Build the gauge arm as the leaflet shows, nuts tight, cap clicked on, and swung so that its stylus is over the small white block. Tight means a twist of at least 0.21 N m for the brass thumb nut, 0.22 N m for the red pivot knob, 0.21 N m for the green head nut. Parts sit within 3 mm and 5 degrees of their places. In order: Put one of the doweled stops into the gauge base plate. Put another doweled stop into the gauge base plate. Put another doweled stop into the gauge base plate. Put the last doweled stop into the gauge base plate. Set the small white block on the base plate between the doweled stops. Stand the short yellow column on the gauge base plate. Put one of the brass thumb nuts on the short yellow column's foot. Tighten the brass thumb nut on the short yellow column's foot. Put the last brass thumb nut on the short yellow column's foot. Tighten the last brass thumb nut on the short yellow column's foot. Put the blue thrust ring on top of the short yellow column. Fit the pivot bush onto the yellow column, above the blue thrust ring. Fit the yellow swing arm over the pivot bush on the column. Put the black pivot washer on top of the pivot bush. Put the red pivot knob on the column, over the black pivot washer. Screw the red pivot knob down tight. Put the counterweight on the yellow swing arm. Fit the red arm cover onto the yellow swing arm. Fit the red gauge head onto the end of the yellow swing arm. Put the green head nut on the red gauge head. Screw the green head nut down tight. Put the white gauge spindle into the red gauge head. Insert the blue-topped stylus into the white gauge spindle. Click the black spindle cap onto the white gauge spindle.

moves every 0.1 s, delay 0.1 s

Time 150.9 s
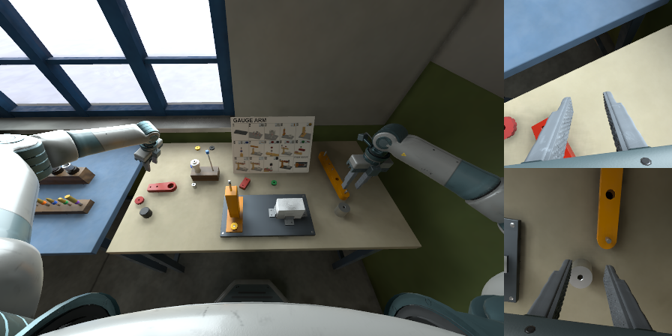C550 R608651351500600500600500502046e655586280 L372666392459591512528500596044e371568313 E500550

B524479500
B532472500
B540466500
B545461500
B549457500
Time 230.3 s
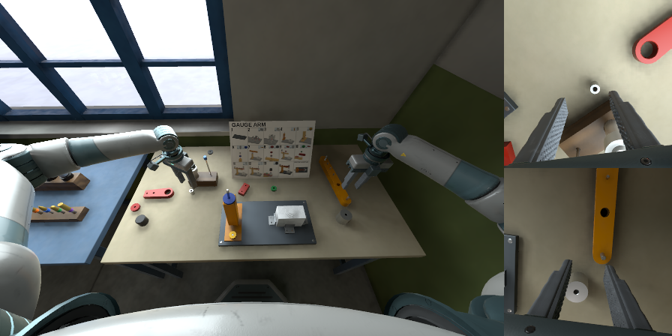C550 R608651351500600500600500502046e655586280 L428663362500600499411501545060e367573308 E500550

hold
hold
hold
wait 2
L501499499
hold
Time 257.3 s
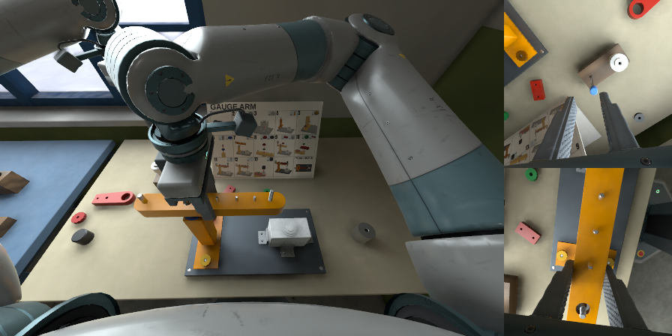C550 R481586294501600500503500400040e551527339 L438577348500600500411500545034e367530307 E500550

hold
hold
R500500499500500501517 L501499499500500500526
hold
hold
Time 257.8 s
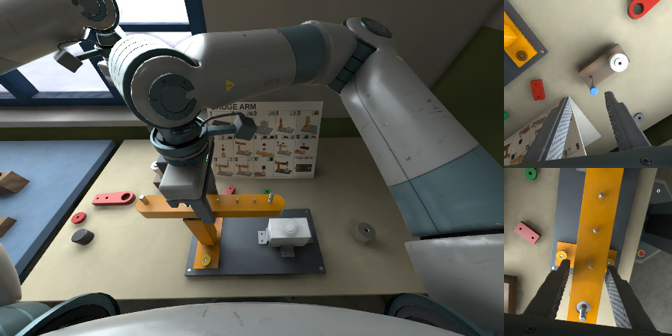C550 R481586294500600500503500400057e551527339 L438577348500600500411500545060e367530307 E500550

hold
R502498499 L501499500
R501492499 L499499506
R501483499 L497500516
R501465499 L493501534
R503450499500501500500e505468491 L489503552
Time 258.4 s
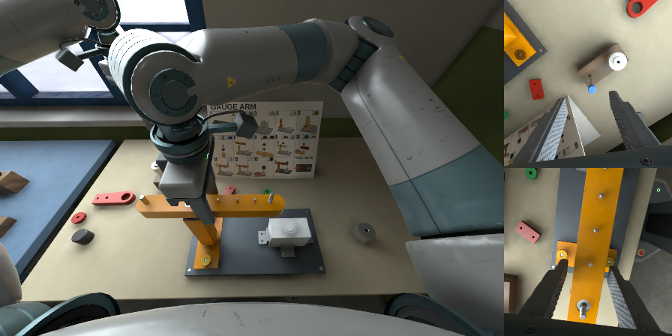C550 R481583294500600500503500400057e551525339 L437577351500600500411500545060e368531309 E500550

R514443504500504500500e518465491 L486504567
R529447509500508500500e535468492 L483504577
R550464517500515500500e557481495 L482504582
R565482523500521500500e576495497 L482505584
R575497526500525499500e586505495 L483505580
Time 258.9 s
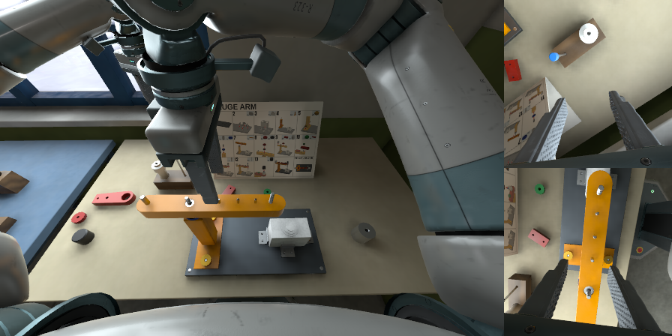C550 R490565298500600500493500400057e567514336 L431579378501600498411501545060e379532319 E500550

R579502527500527499500e591510490 L484504574
R579504527500527499500e592515485 L486503558
R579504527500527499500e593514477 L490501541
R579505527500527499500e596506465 L494500523
R580505527500527499500e592507458
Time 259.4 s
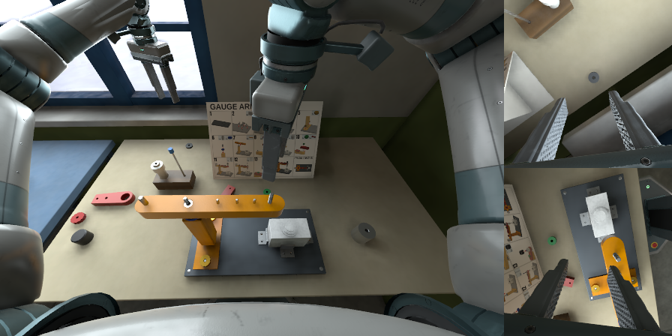C550 R517565308500600500461500408057e596517331 L425580402501600498411501545060e391532327 E500550

R580504527500528500500e585514455
R578504527501527500500e577521455
R575505526501526499500e567523456
R568504524501523499500e555521459
R553503519500518499500e541512465
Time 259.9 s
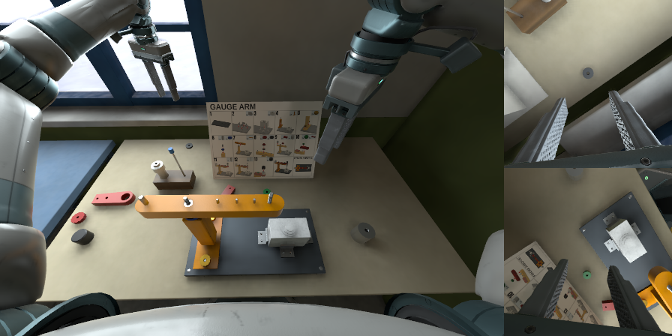C550 R551568321499600500428500431057e634524311 L424580405500600500411500545060e393532328 E500550

R537502513500513499500e527501472
R521500507e514496483
Re506496492
hold
R500499500
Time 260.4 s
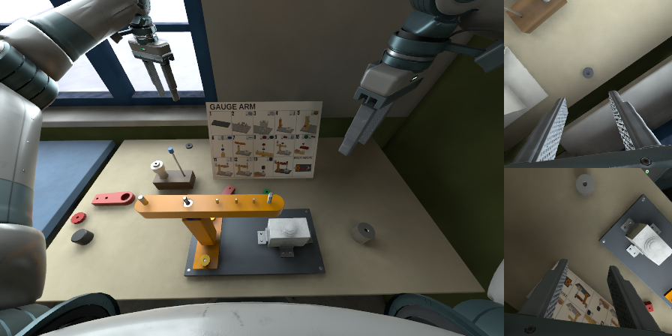C550 R563569325500600500418500442057e642524303 L424580405500600500411500545060e393532328 E500550

hold
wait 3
R498499499 L501499498
hold
hold
hold
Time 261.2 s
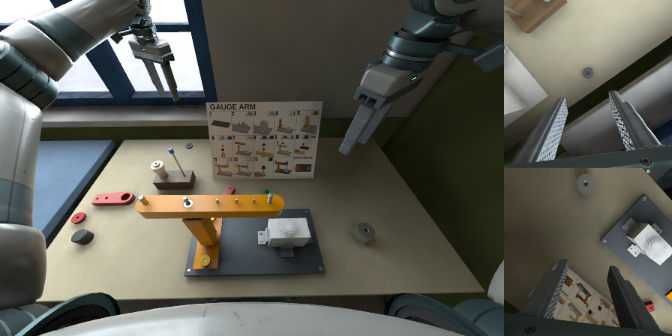C550 R563569325500600500418500442057e641523303 L425580405500600500411500545060e393532328 E500550

L500499499
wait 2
L500506499
L500515499
L500532499
L500548499
L500563499e493532500
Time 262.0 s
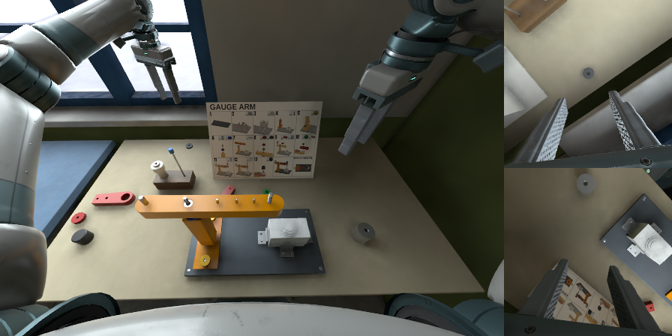C550 R563569325500600500418500442057e641523304 L425586405500600500411500545060e391537328 E500550

L500573499
L499578499
L500580500
L500579500
L501576499e504540501
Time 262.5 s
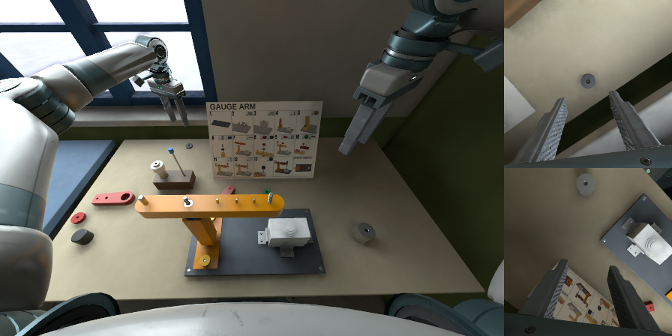C550 R563569325500600500418500442057e641523303 L425616406500600500411500545060e389552328 E500550

L500566499e506532502
L500554499
L500539499
L500529499
L500517499
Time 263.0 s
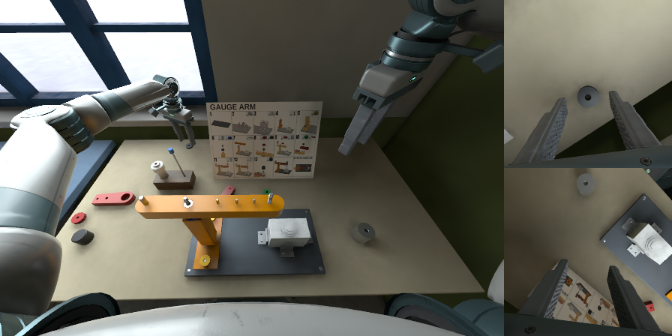C550 R563569325500600500418500442057e641523303 L425640406500600500411500545060e391563328 E500550

hold
hold
hold
hold
L500498499500500500460
L500499499500500500460
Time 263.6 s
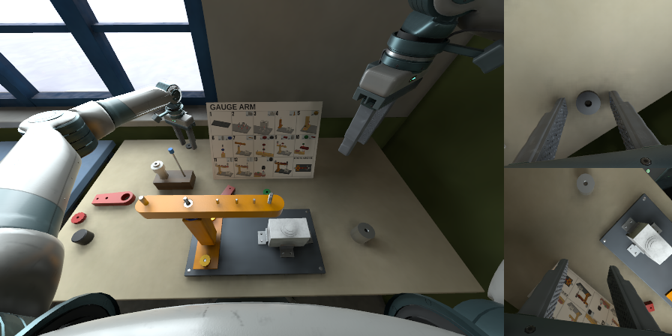C550 R563569325500600500418500442057e641523303 L425643406500600500411500545060e391564328 E500550

L500499499500500500460
L500499499500500500490
L500495499501500500490
L500488498501500500490
L501478490
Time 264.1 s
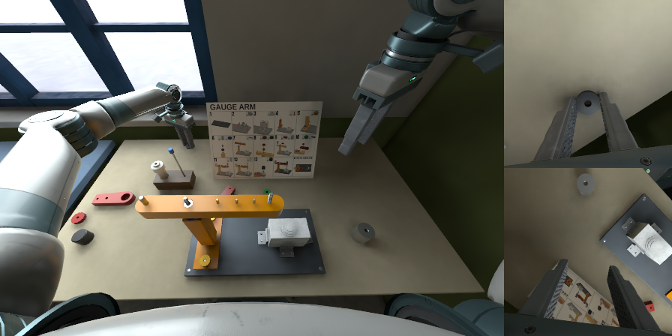C550 R563569325500600500418500442057e641523303 L425643406500600500411500545033e391564328 E500550

L502469476500500500500
R500499498 L504466458
L506467440e460485474
L511470430e460484472
L519472425
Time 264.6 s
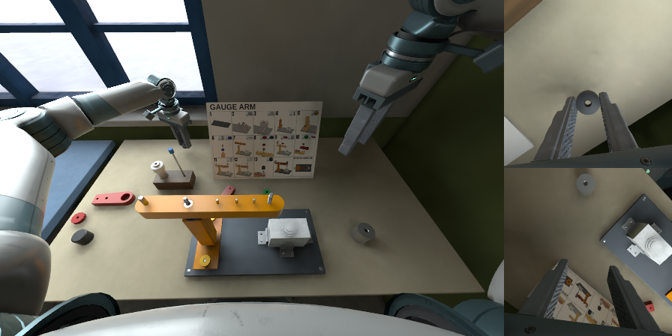C550 R563569325500600500418500442057e642523303 L426631393499600502411499545033e381559322 E500550

L530473428
L542473434
L553472442
L561472449
L565474456e527487522
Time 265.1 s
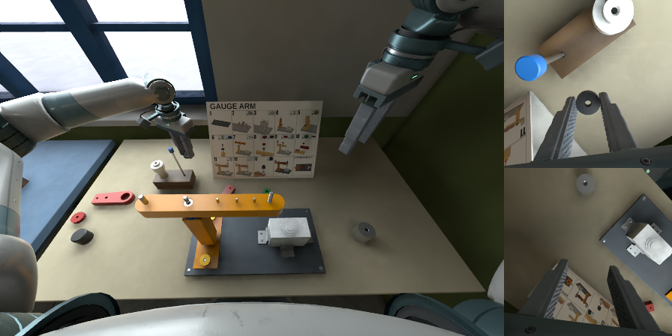C550 R563568326500600500418500442057e641523304 L443619365500600501411499545033e373552317 E500550

L564476463e533487526
Re499499501 L555480472e533488525
L543485480e529491520
L527491487
L514494493
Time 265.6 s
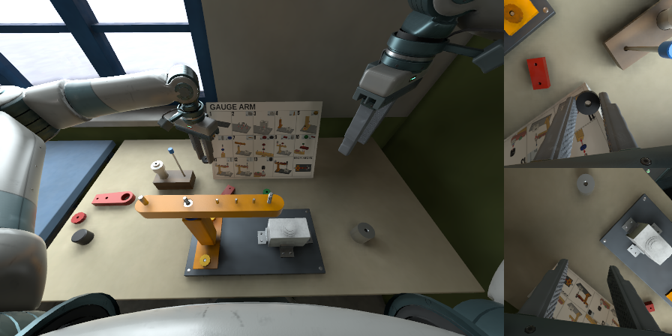C550 R563568325500600500418500442057e641523303 L463612355499600501411499545033e384547325 E500550

hold
hold
hold
hold
B496502500
B486507500
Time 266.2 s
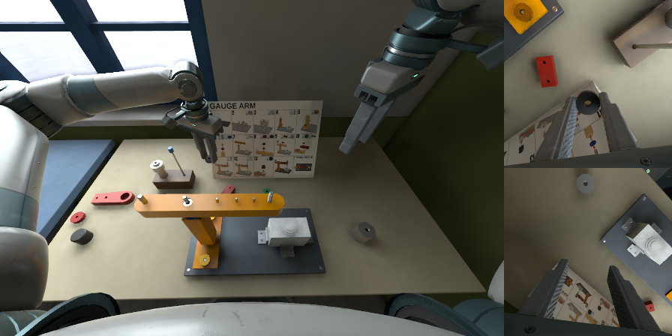C550 R563568325500600500418500442057e641523303 L465611354500600500411500545033e385547325 E500550

B472513499
B459519499
B451523500
B449524500
B455522500
